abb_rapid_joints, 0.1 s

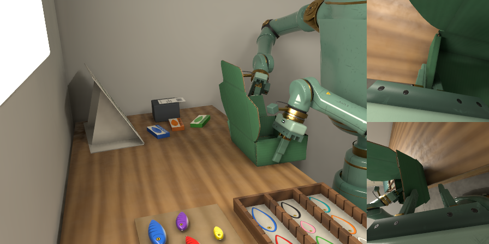R joints 43 81 -76 137 38 -26 101, 365 -204 92, 50 59 -64, -6 -71 -70, 52. L joints 22 20 -39 118 49 -117 79, 442 130 23, 43 -3 -90, -7 -100 0, 10. Torso joints 338. Base. Camera 945 1111 466, -22 -93 -28, -97 25 -7
T_ROB_R: MoveAbsJ [42.6,81.1,-75.7,136.7,37.7,-25.6,101.0], vmax, fine, tool0;
T_ROB_R: g_MoveTo 52.2;
T_ROB_L: MoveAbsJ [22.0,20.3,-39.0,117.5,49.4,-117.0,79.0], vmax, fine, tool0;
T_ROB_L: g_MoveTo 9.6;
Set_torso [338.3];
Set_base [0.0,0.0,0.0];

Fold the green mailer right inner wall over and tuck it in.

T_ROB_R: MoveAbsJ [46.6,74.7,-75.1,133.5,44.4,-31.0,99.3], vmax, fine, tool0;
T_ROB_R: g_MoveTo 91.6;
T_ROB_L: MoveAbsJ [21.7,20.9,-39.7,117.2,47.9,-114.6,78.1], vmax, fine, tool0;
T_ROB_L: g_MoveTo 8.8;
Set_base [0.1,0.0,0.0];
